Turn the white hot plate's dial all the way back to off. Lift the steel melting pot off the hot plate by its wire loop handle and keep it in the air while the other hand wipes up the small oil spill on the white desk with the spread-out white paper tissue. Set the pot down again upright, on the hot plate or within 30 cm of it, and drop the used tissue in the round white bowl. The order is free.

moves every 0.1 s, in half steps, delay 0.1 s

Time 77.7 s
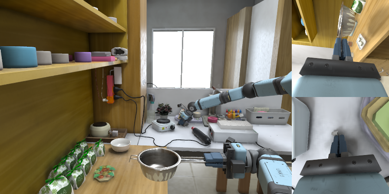C511 R567631631459584535565500576002e665553565 L547579395400503509503600500004e563569296

R554504480
R581504472
R567504475
R534504483
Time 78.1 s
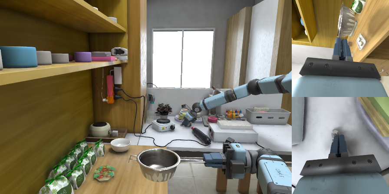C511 R578631626458584536565500576002e674548567 L547579395400503509503600500004e563569296

R482504497e484502498
R439504510
R417504516
R423504514
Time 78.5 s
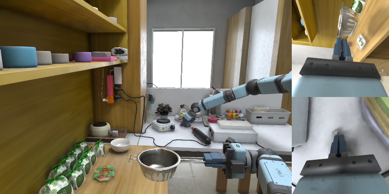C511 R572631626459584535565500576002e672549567 L547579395400503509503600500004e563569296

R462504502
R507504490
R552504478
R577504472
